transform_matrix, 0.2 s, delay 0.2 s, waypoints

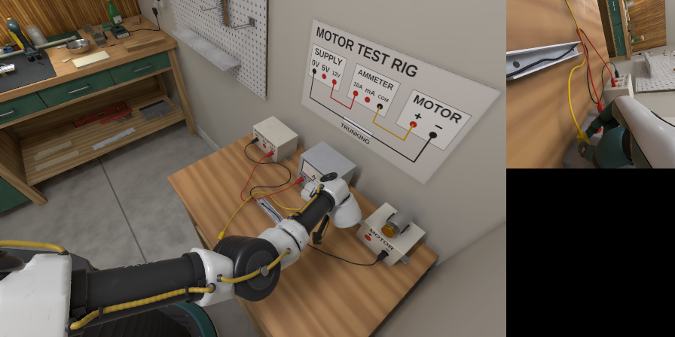R 468 -634 50, 46 -33 -83, 59 80 1, 1, tips 17 35 124, 16 58 126, 7 44 64, -10 43 57, -22 42 52. Base. Camera -12 -478 767, 64 7 -76, 8 -100 -3
matrix: -0.659 0.594 0.461 0.468 0.497 0.804 -0.325 -0.634 -0.564 0.015 -0.826 0.050; gripper: 0.001; thumb: 0.017 0.035 0.124; index: 0.016 0.058 0.126; middle: 0.007 0.044 0.064; ring: -0.010 0.043 0.057; little: -0.022 0.042 0.052
base: 0.000 0.000 0.000

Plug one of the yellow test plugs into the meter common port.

matrix: -0.650 0.564 0.510 0.475 0.411 0.825 -0.389 -0.643 -0.640 -0.043 -0.767 0.052; gripper: 0.000; thumb: 0.018 0.065 0.110; index: 0.022 0.027 0.110
base: 0.000 0.000 0.001
